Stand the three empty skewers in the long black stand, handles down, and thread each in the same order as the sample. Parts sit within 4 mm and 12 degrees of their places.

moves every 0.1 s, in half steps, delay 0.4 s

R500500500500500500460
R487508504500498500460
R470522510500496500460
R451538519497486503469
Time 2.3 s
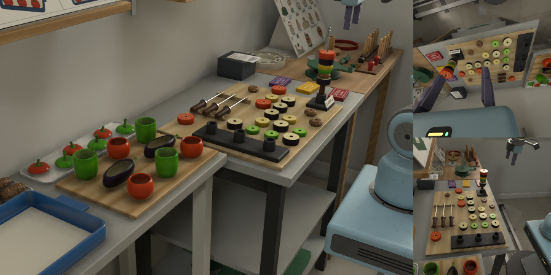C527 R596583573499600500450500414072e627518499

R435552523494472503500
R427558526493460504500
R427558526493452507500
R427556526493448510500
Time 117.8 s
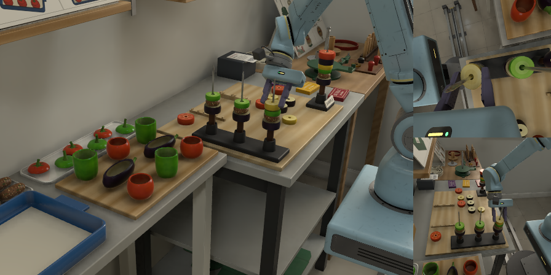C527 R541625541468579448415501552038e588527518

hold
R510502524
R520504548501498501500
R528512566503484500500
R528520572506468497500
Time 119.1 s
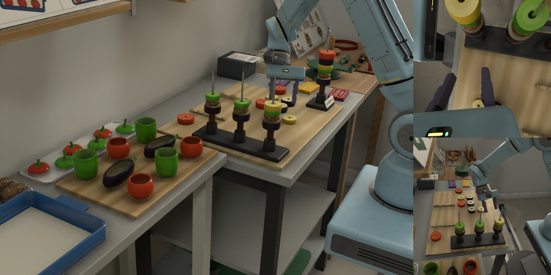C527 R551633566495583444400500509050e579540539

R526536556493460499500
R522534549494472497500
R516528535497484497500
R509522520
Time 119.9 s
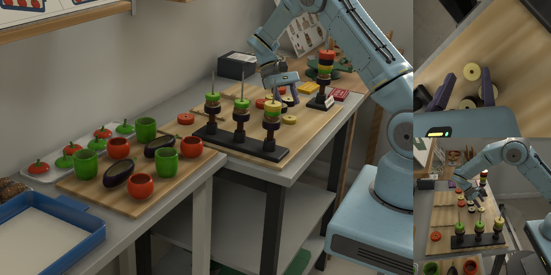C527 R561648589530579446412500452050e573558558

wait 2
R503522494
R504544490499500501500
R506546489
R504534493
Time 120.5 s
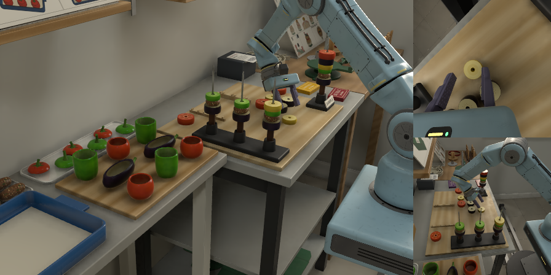C527 R561649590529579446412500453050e573558559

R503520494
R501510499
hold
R500500500500500500490
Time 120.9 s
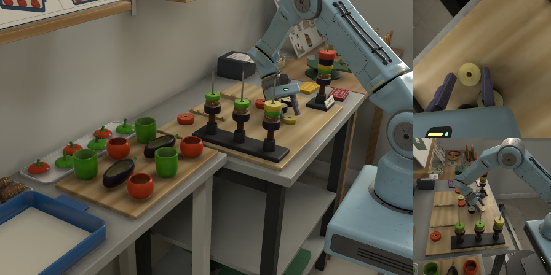C527 R562657588529579446412499453050e571561561

hold
hold
R500500500500500500494
hold
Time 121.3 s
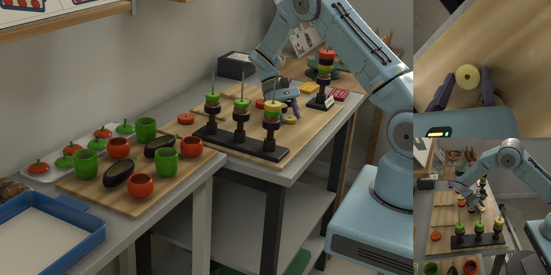C527 R563659588529579445412499453047e571562561

hold
hold
R500500500500500500490
hold
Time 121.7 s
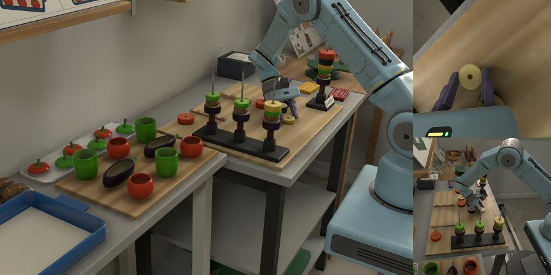C527 R563659587529579445412499453040e571562561

R500500500501500501505
hold
hold
R500500500500500500496
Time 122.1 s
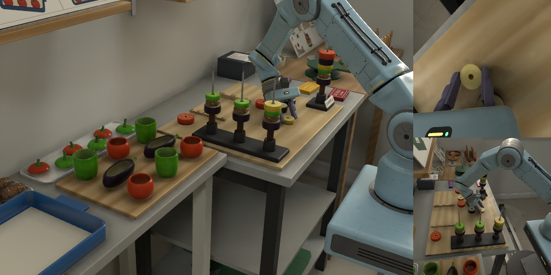C527 R563659587529579445412500453037e571562561

hold
hold
hold
hold
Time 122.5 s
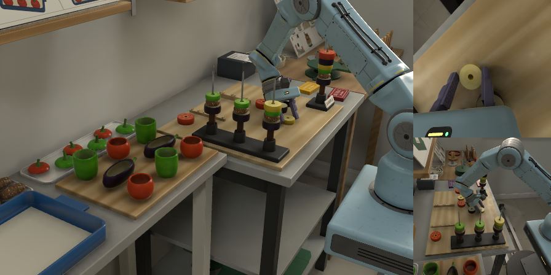C527 R563659587529579446412499453042e571562561

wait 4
R496476499
R491448494500502497500
R480424486500514497500
R466414478500530500500
R454410472500544500500
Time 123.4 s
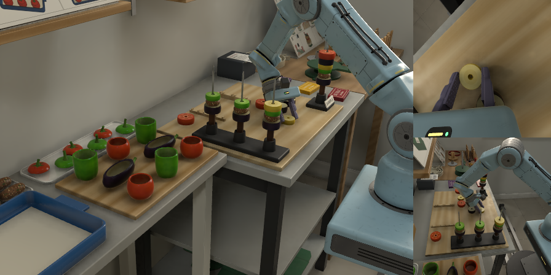C527 R563658587529579446412499453040e572561560

R446412467500552500500
R440420461500554500500
R439424457499554501500
R436426457499556501500
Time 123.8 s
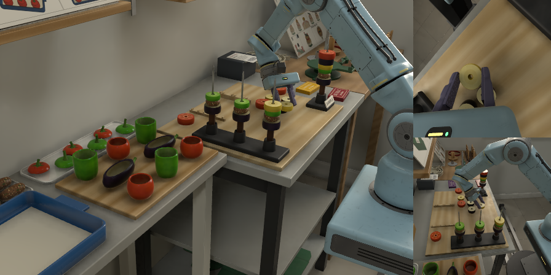C527 R557641584520579442406500467040e575551553

R437428458500556500500
R440430455500554500500
R443432455499552501500
R451440458499540501500
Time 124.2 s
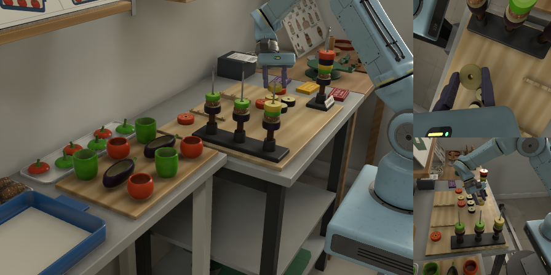C527 R544624575496579439400500507040e579541542

R460452461500526500500
R470466468500514500500
R481480479
R491490489
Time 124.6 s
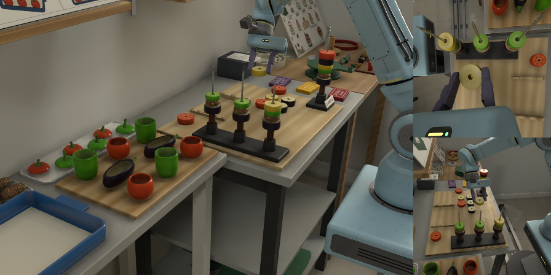C527 R531608566472579445411500545040e582533528

hold
hold
hold
hold
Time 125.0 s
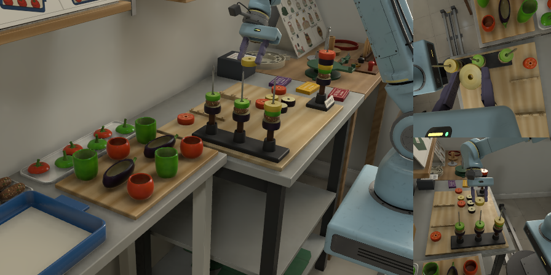C527 R526602559468579448415500553040e584530523

R491500483
R483500466
R484502465
R488508478
R494518489
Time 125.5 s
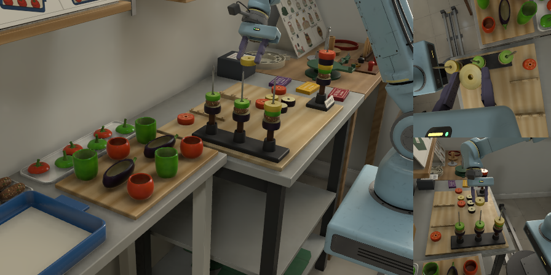C527 R525602558468579448415500553040e584530522

R499532496
R499552499
R499566501
R500570500e465520510
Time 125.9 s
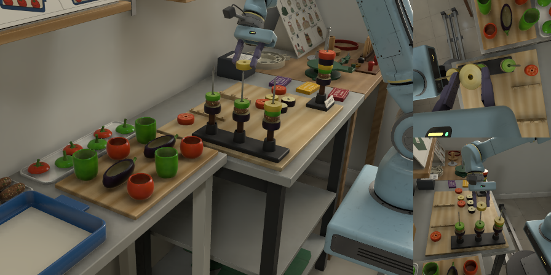C527 R522603553468579448415500553040e584529520

R500564500
R499550499
R500534500
R499518501
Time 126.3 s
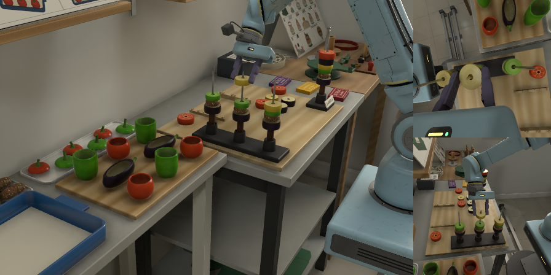C527 R522617552468579447415500553040e578533522

R499508501500500500510
hold
hold
hold
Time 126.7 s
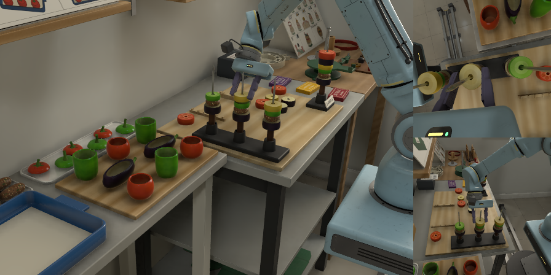C527 R522625552468579448415500553040e574536524

hold
hold
R509500523
R520502548500498500500
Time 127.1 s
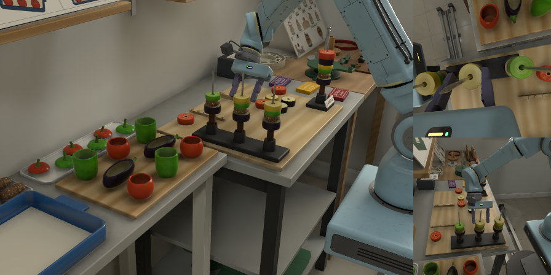C527 R522625553468579448415500553050e574536524

R528506572504488499500
R529512582510474498500
R529518582513462498500
R526520573513454498500
R526520568513448498500
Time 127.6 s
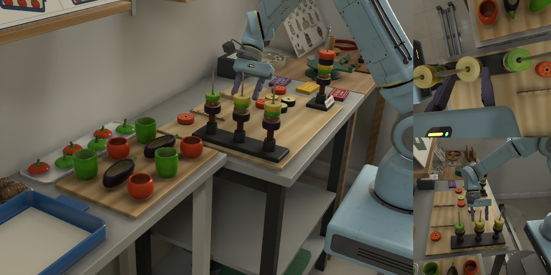C527 R524626559469579447414500551050e573538530

R525520566511446497500
R526522568508446497500
R526524568507448496500
R529524568504448496500
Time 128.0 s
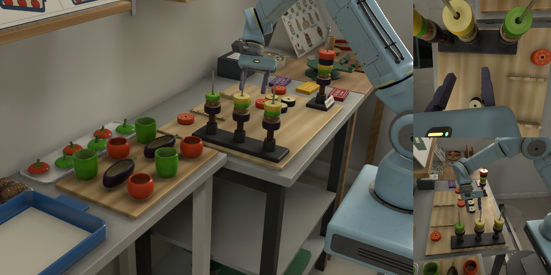C527 R530629576485584448403497523050e571546542

R530522566501446496500
R530522569499446496500
R530522569497448494500
R533524569493448493500
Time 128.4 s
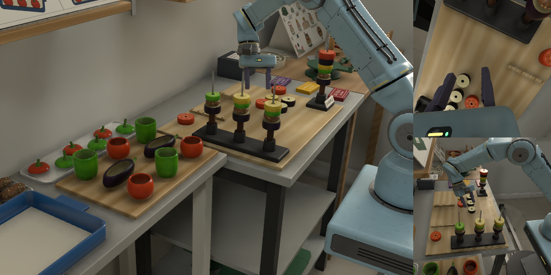C527 R536634591508587452402500483050e569556553

R535524570491448492500
R533524572489448492500
R535524573489452492500
R530526569490464493500
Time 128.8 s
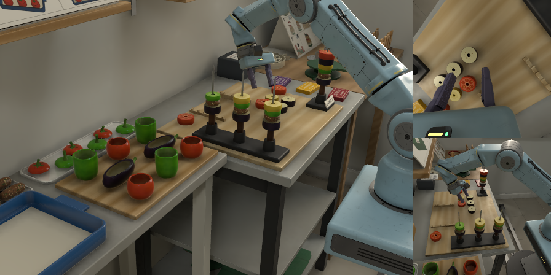C527 R543639606530586458416502445050e568568563

R528526560494478494500
R519524544497490497500
R510518524
R504510510
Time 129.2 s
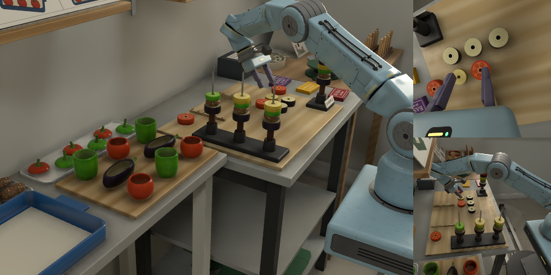C527 R551644622549580466442501419050e567584573

R503504503
hold
hold
hold
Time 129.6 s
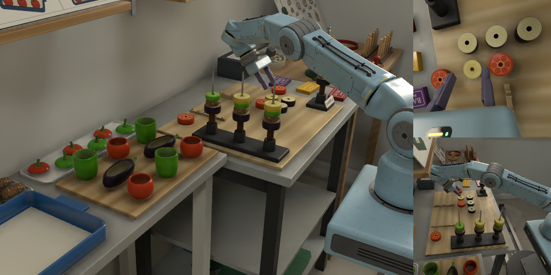C527 R554649630552579468448500415050e568593577

R504522496
R510544490
R510548490
R507536493
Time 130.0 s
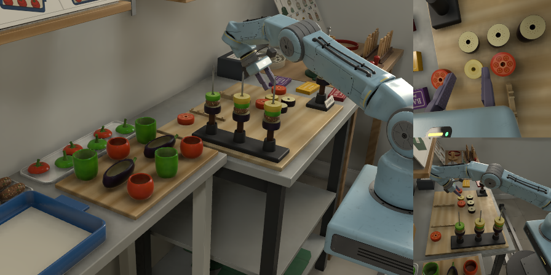C527 R554649630552579468448500415050e568593577

R506522497
hold
R500502500
R499500499499500501489
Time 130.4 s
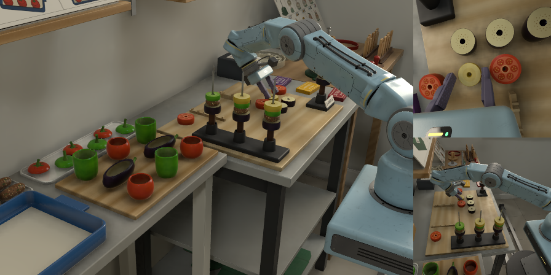C527 R556658628553579468448500415050e568593577

R500500500
R500500500500500500500
R500500500
hold
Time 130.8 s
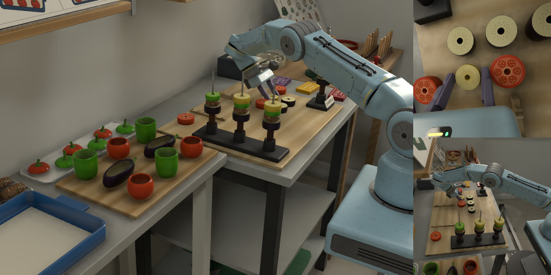C527 R557659628552579468448500415050e568593577

hold
hold
R500500500500500500497
hold
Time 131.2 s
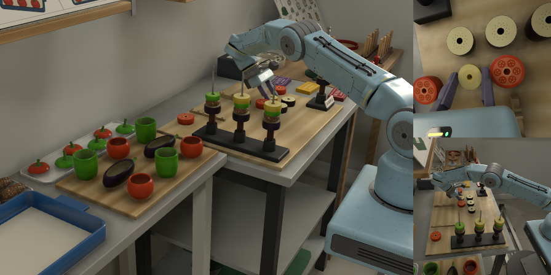C527 R557659628552579468448500415042e568593577

hold
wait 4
R499474496
R496448490500502500500
R491426469503514500500
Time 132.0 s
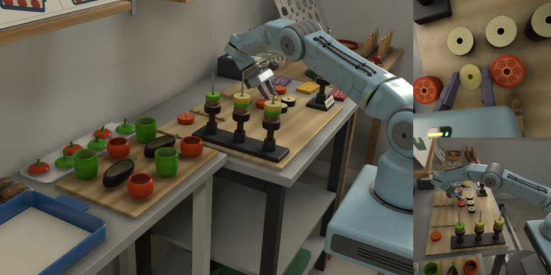C527 R557659628552579468448500415040e568593577

R487420448504528501500
R484422434506542503500
R481436428504552504500
R478448422504558504500
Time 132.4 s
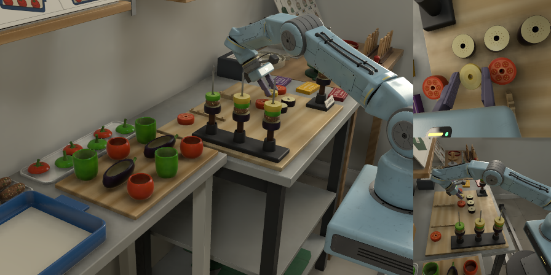C527 R556650625551579466444500417040e568585574

R475452420504558504500
R469454420503558506500
R464456423500558506500
R455456426499560504500e505444441
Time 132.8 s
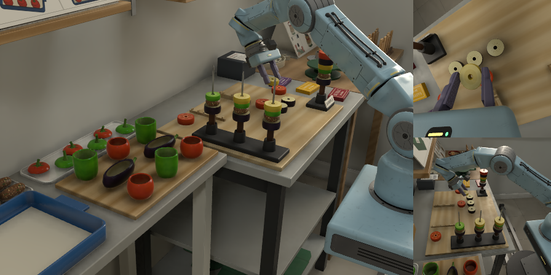C527 R552635610534582454418501442040e572567566

R447458431499560504500e499452441
R437460441497558503500e497460446
R432462450494558503500e492470451
R423466458493558501500
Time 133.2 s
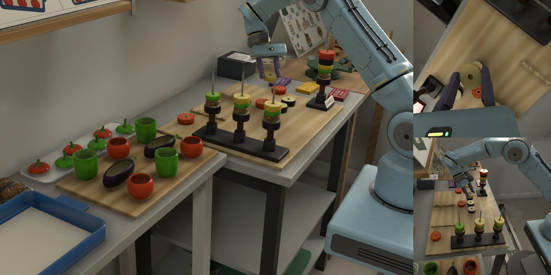C527 R544625593508583445402498482040e574552553

R420466464494556500500
R418464467494556500500
R420460467493554499500
R430456468494540500500
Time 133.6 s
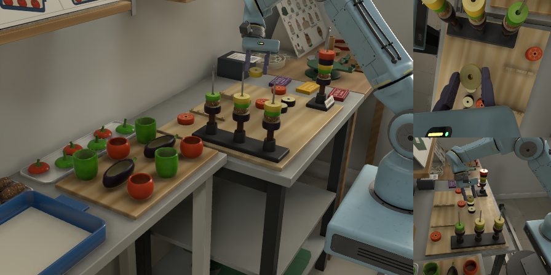C527 R529617581482581444403497526040e572545542

R446456472497524500500
R464462479499512499500
R479472488
R493486496
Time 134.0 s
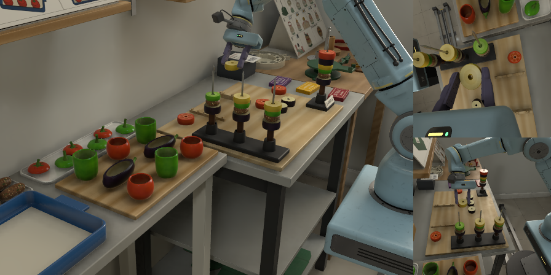C527 R512608574464579451419500559040e569542532

R499496499
hold
hold
hold
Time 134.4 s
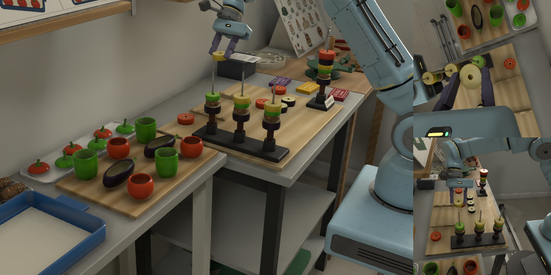C527 R507602571462579452423501564040e569541529

R490500485
R480500469
R480502466
R487508479500502500500
R493518490
R497532494
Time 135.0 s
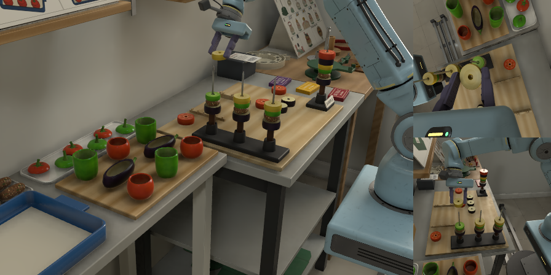C527 R506602569461579452423501563040e568540526

R499552499
R500564500
R500570500
R500564500
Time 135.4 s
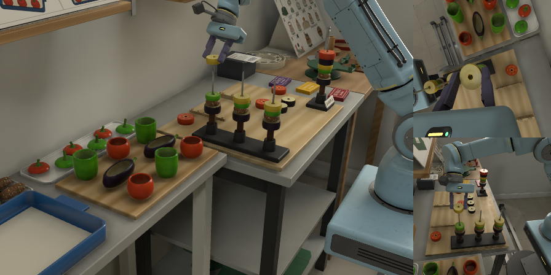C527 R503605565461579453423500564040e567541525

R500550500
R500536500
R500520500
R499508501500500500510
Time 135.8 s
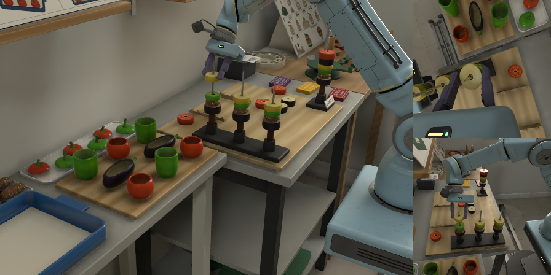C527 R503619564461579452423500564040e563545527

hold
R500500500
hold
hold
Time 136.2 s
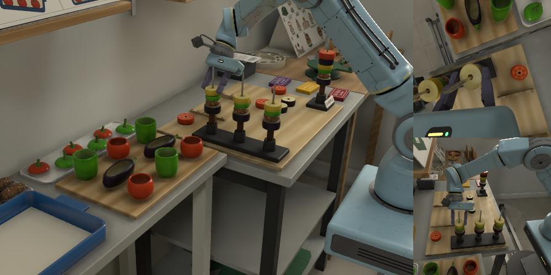C527 R503625564461579452423500564040e561547528

hold
R516498521
R533498543500498500500e506506525
R553504563500494500500
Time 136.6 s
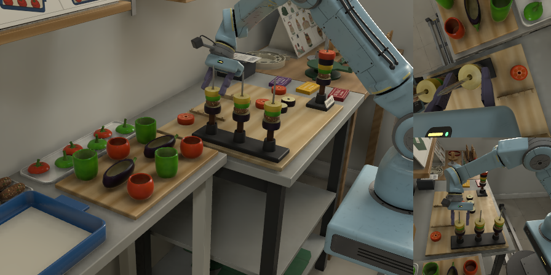C527 R502626565461579453423500564050e561547528

R564514569501488499503
R574526570501478499500
R577534564501468499500
R578540560500464500500
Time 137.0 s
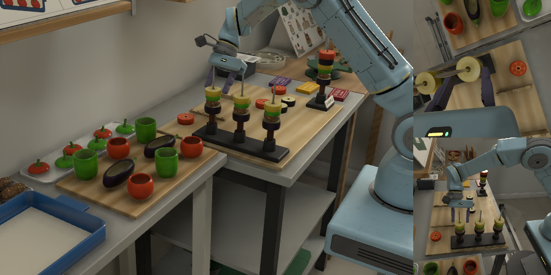C527 R507625571462579452422500563050e562548533

R581546557500462500500
R581550554500462500500
R577548550499464501500
R568546544497472500500
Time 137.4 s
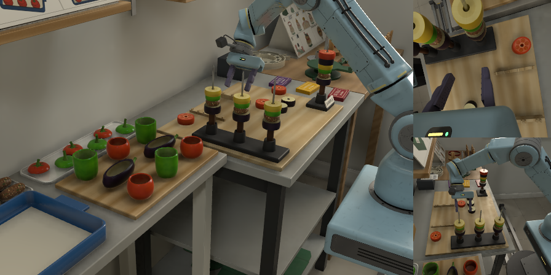C527 R524631586472580447412500548053e567554548

R556540535497482500500
R536532521500490500500
R521524512
R509514506
